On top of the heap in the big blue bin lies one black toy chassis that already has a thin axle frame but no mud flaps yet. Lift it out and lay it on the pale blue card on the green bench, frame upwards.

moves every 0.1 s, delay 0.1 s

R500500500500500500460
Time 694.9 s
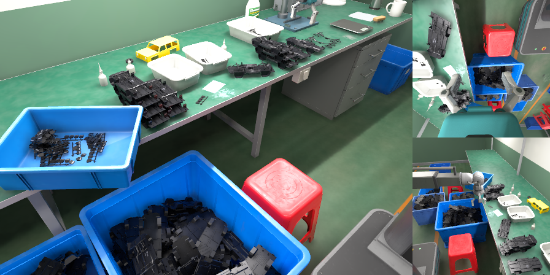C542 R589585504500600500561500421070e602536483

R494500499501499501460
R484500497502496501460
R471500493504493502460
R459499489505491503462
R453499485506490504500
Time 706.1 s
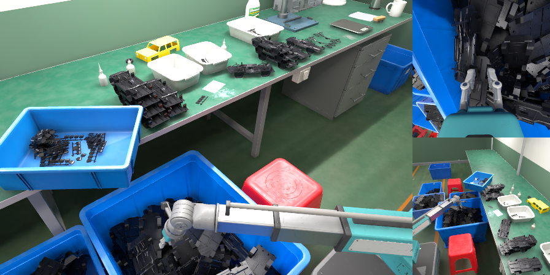C542 R468725368466594504583528549022e510679364

hold
hold
R496502499501499496500
R490504499501499492500
R484505498502499488500
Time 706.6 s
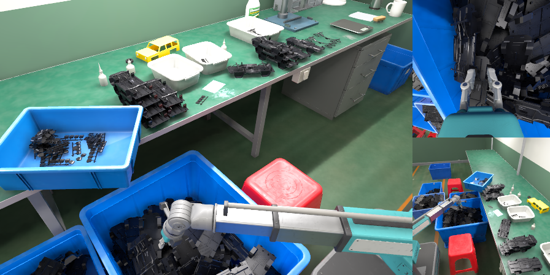C542 R467725368470595504583524550022e508679364

R480505498503499485500
R477505497504499483500
R477503498505500482500
R477500497504500481500
R477497496504500481500
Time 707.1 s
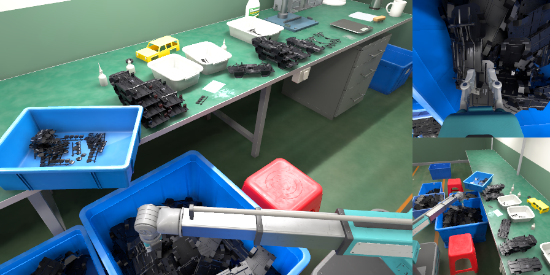C542 R457728367495599509586499551022e485679361

R478496496504500483500
R481495496504501486500
R485495497503501489500
R490496497502501492500
R495498499501500496500
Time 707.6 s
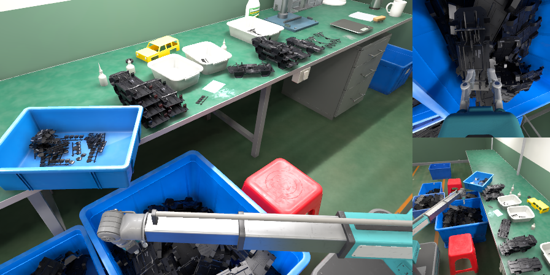C542 R446725365526595516582470549022e460679356

hold
R500500500
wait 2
R500505500e500505500
R500513500e500513500
R500521500e500519500
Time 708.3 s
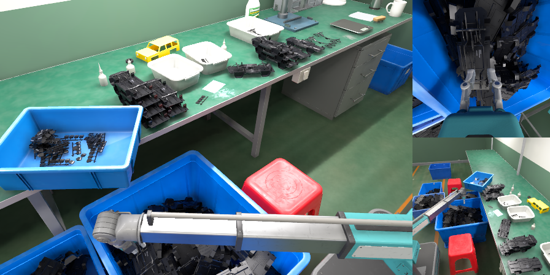C542 R445726364528595516581468549022e457680356

R500525500e501522500
R500527500e502522501
R500526500e501522501
R500522500e499522499
R500515500e498515499
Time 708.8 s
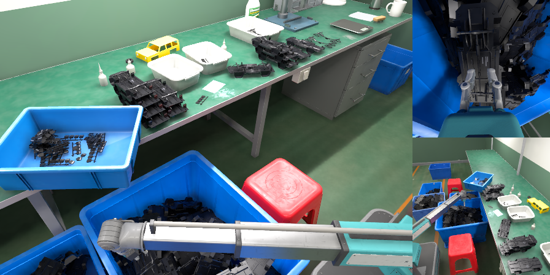C542 R445738364527595516581469549022e457691356

R500505500
hold
hold
hold
R500499500500500500478
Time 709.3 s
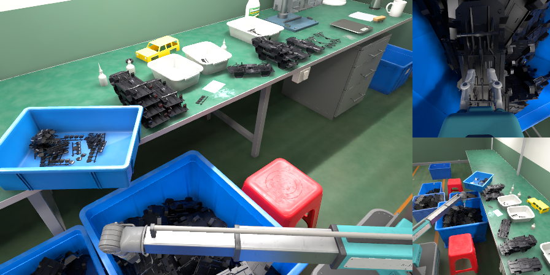C542 R445742364528595516581468549022e457695356

hold
hold
hold
hold
hold
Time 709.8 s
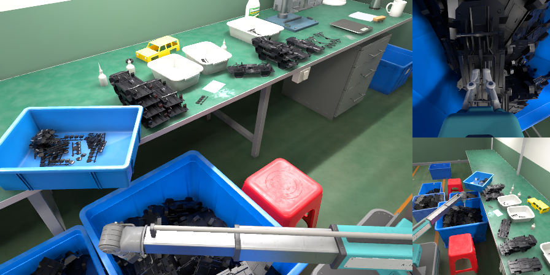C542 R445741364528595516581468549005e457695356

hold
R500500500
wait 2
R500498500
R500493500e500493500
R500485500e500486500
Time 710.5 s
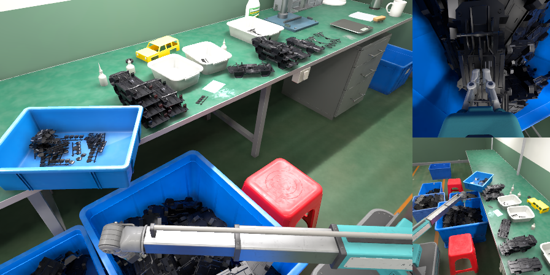C542 R445741364528595516581468549004e457695356

R500478500e499480500
R500473500e498478499
R500470500e497478498
R500471500e498478499
R500472500e499478499
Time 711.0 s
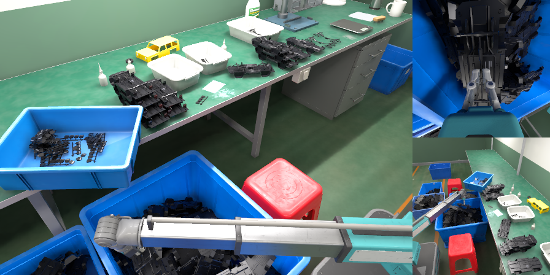C542 R445729364529594517580466549004e456685356

R500472500e500478500
R500472500e500478500
R500472500e499478500
R500474500e500478500
R500479500e502479501
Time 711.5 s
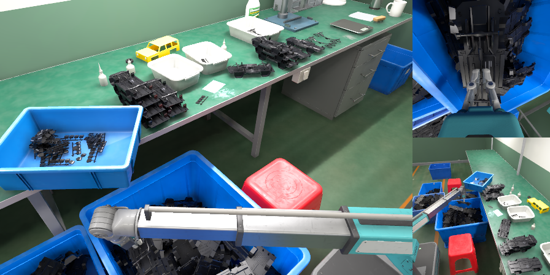C542 R445717364529594517581467549004e456672356

R500488500
hold
hold
hold
hold
R508502500499500503500
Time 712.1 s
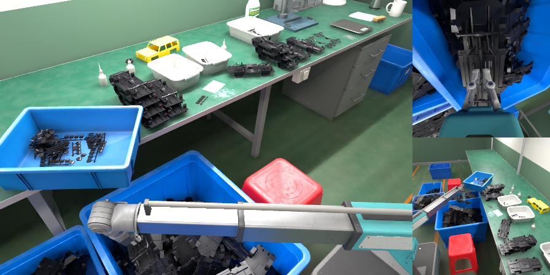C542 R445713364528595516581468549004e456666356

R517503500498499507500
R527504499497499512500
R533504499496499515500
R537504498496499517500
R538502498496499517500
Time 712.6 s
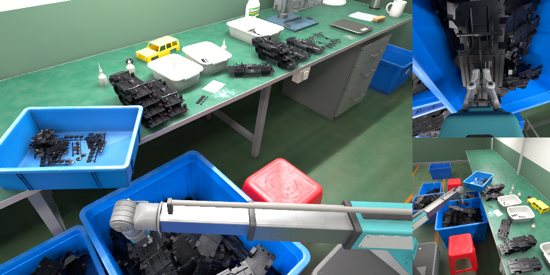C542 R453714364515598513584480551004e475666357

R539500497495499518500
R538497497495500518500
R536495496496500516500
R531495496497500514500
R524495497497500511500
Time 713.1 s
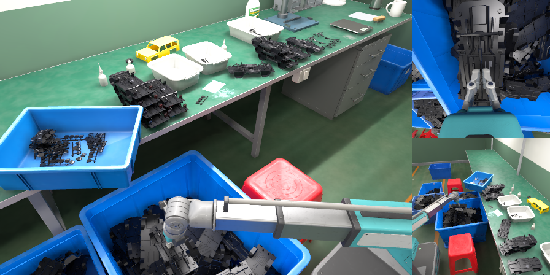C542 R474715362482598506584512552004e511666358

R517496498498500507500
R508498499499500504500
hold
R500500500
hold
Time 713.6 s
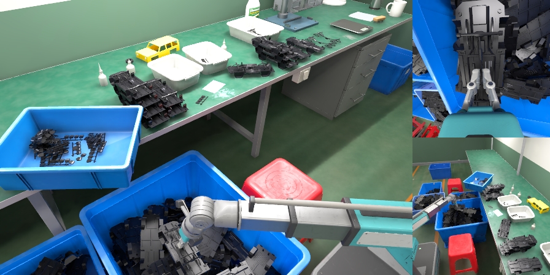C542 R484713361467594502581527551004e524666358

hold
R500499500
R500495500e500496500
R500491500e500491500
R500488500e500488500
R500485500e500485500
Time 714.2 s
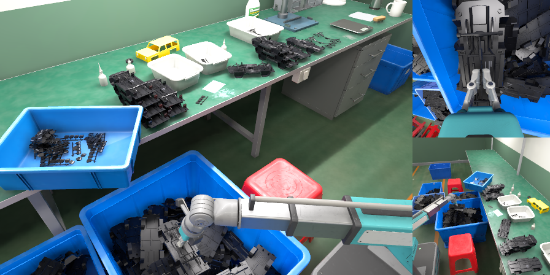C542 R484711361467595502581527552004e524665358

R500481500e500482500
R500478500e500479500
R500476500e501478500
R500473500e502478500
R500471500e503478500
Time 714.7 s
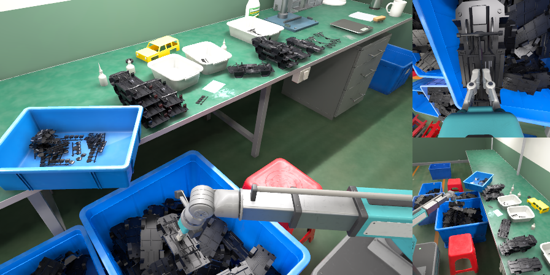C542 R484699361467594502581527552004e524654358

R500471500e502478500
R500471500e501478500
R500472500e500478500
R501471500e501478500
R501472500e500478500
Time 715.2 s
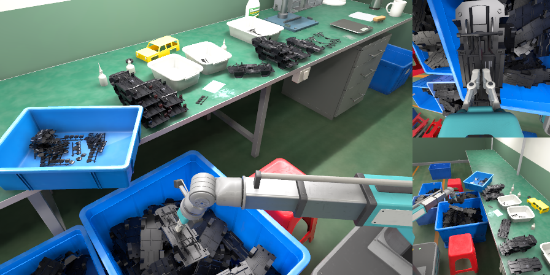C542 R484686361466594502581528552004e525642358

R500472500e500478500
R500472500e499478500
R500472500e500478500
R500471500e500478500
R500471500e500478500
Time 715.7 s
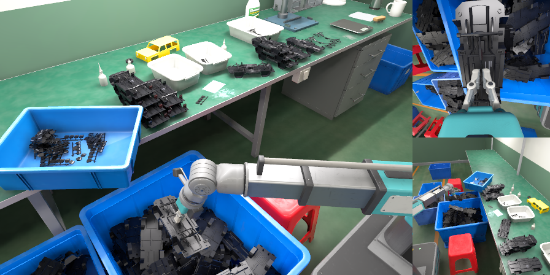C542 R484674361466594502581528552004e525629358

R500473500e500478500
R500473500e499478500
R500472500e500478500
R500471500e501478500
R500471500e500478500
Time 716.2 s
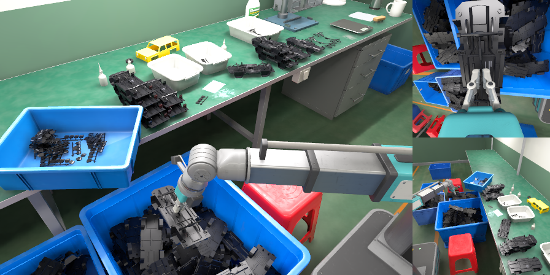C542 R484663361466594502581528552004e525617358

R500472500e500478500
R500472500e500478500
R500472500e500478500
R500472500e500478500
R500473500e500478500
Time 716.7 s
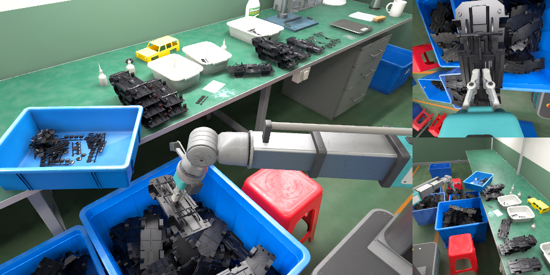C542 R484650361466594502581528552004e525604358

R500472500e500478500
R500472500e500478500
R500472501e500478500
R500473501e500478500
R500473500e500478500
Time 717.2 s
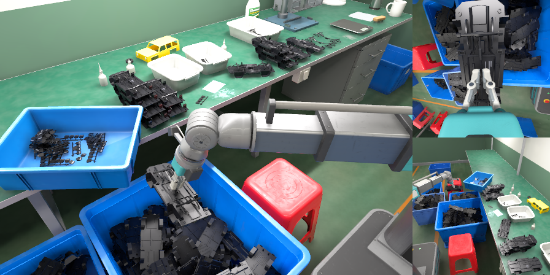C542 R484636361466594502581528552004e525592358

R500472500e501478499
R500473500e501478499
R500473500e500478499
R500475500e499478499
R500478500e498478500
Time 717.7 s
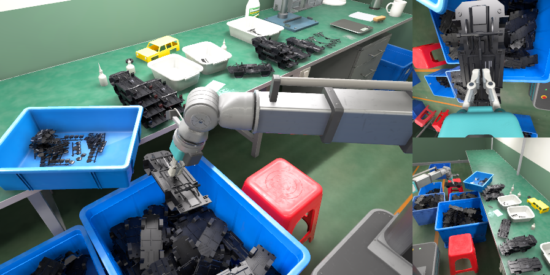C542 R484625361466594502581528552004e525579358

R500483500e498483500
R500489500e500489500
R501493500e500494499
hold
R500499500
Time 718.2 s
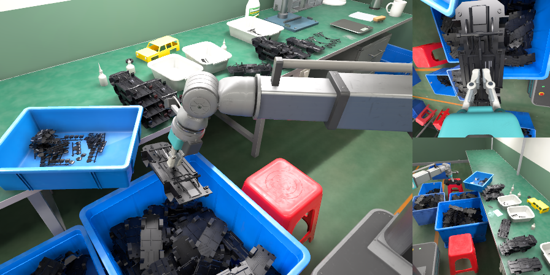C542 R484617361467595502581527552004e524571358

hold
hold
R500499502500501500500
R497499510500503500500
R493500521499505500500
R490500535499509500500
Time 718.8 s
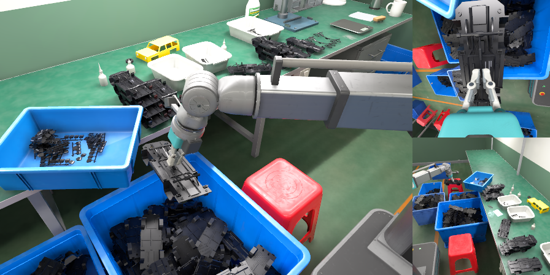C542 R483617362467595503582527551004e524571359

R488500544498511500500
R487500551498512501500
R488500554499513501500
R490499554499513501500
R491499554498513501500
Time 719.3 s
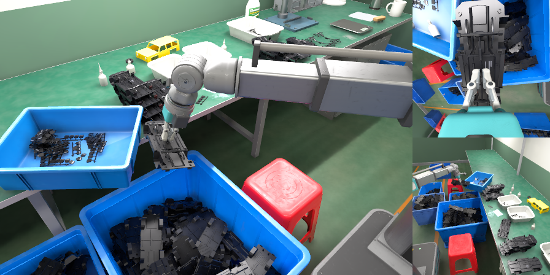C542 R478617384468594506590529534004e518571379

R492499555498513501500
R494499555499513501500
R496499555499513501500
R498499555499512501500
R499499555499512501500
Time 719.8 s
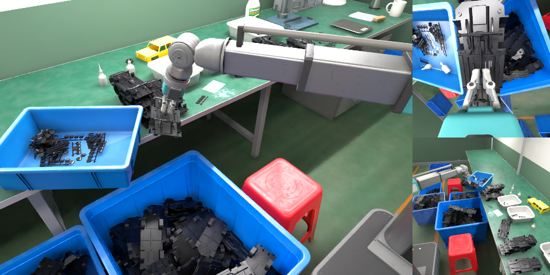C542 R474617417468594511595531508004e513571404

R501499555499512501500
R503499555498512501500
R505499556498512501500
R508500554499512500500
R511501553500512498500
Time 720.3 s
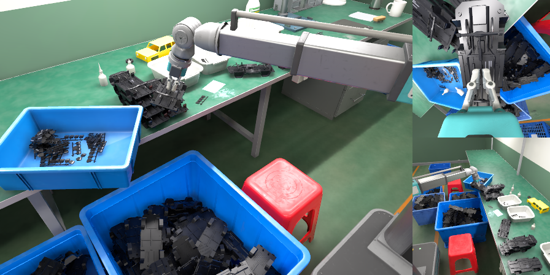C542 R475617447469594515593533485004e513571429

R517502552501511496500
R522503551501511493500
R527503549500511491500
R529502547501510490500
R532501546501511489500
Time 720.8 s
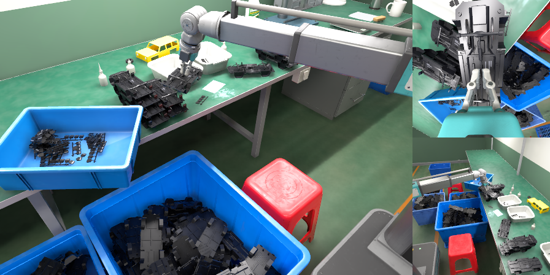C542 R486618475482596520591524465004e516571452

R533501545500511489500
R533500544500511490500
R533500543501512491500
R530499540501511492500
R524499536500509495500
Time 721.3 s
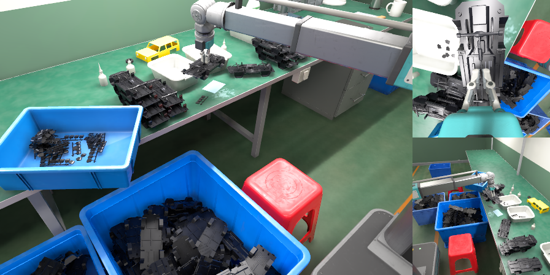C542 R504618500505597522584508447004e521571473

R517499528500507497500
R512499520500506499500
R506499510
hold
hold
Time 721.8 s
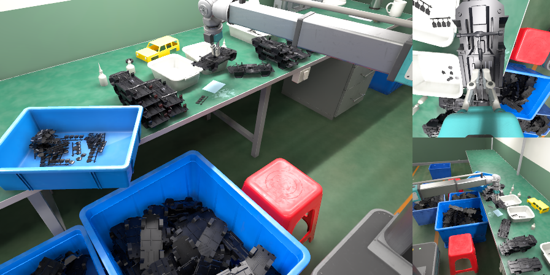C542 R513618513512597521577504437004e526571486

R499500500
hold
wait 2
R500501500
R500506500e500507499
R500514500e500514499
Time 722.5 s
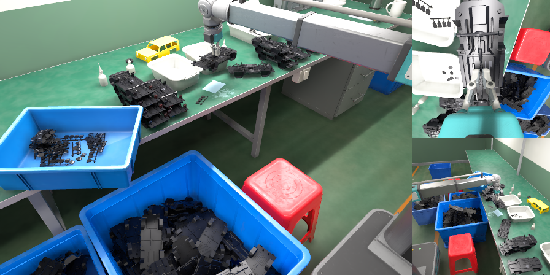C542 R513618513512597521578504437004e526571486

R500521500e500520500
R500526500e500522501
R500529500e501522501
R500528500e500522501
R500528500501500499500e500522500
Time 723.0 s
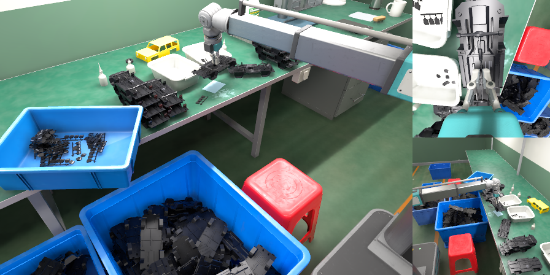C542 R513628513512597520578504437004e526581487

R500528500e500522500
R500528500e500522500
R500527500e501522499
R500527500e500522499
R500525500e500522499
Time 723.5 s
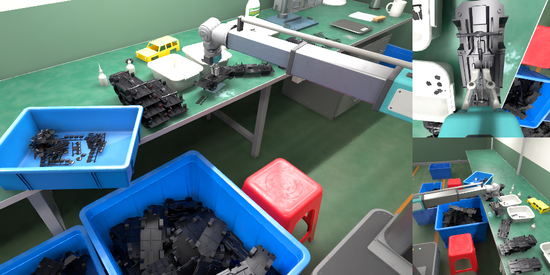C542 R513641513512597520578504437004e526594487

R500520500e500521498
R500512500e500513498
hold
hold
R500500500500500500533
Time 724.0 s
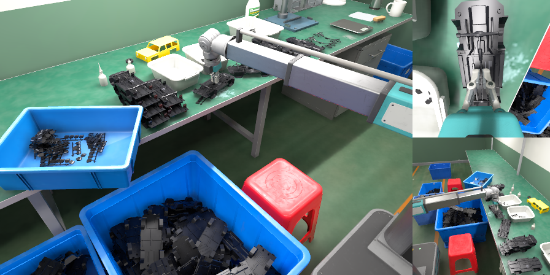C542 R513649513512597521578504437004e525602486

hold
hold
hold
hold
hold
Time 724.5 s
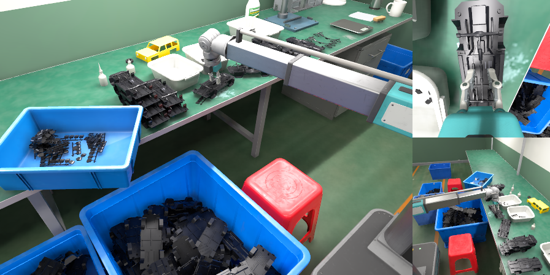C542 R513649513512597521578504437027e525602486

hold
hold
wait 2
R500498500
R500493500e500493500
R500485499e500485499
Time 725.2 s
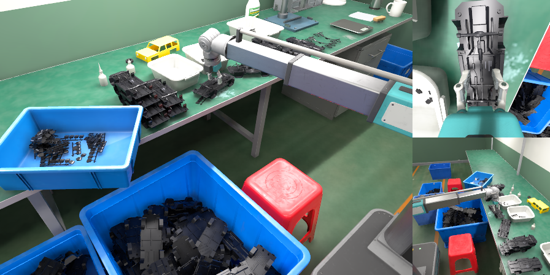C542 R513649513512597521578504437039e525602486

R500478499e500480499
R500472500e500478499
R500470500e499478498
R500471500e500478499
R500472500e500478500
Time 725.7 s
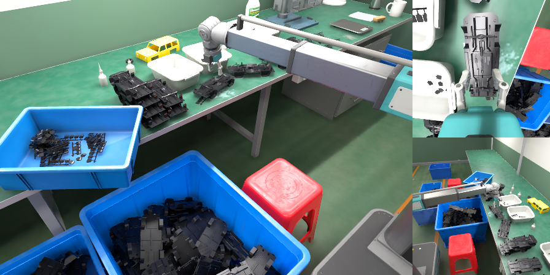C542 R513637513513597522578504437039e525591486

R500473500e500478500
R500472500e500478500
R500473500e500478500
R500476500e501478501
R500483500e501483502
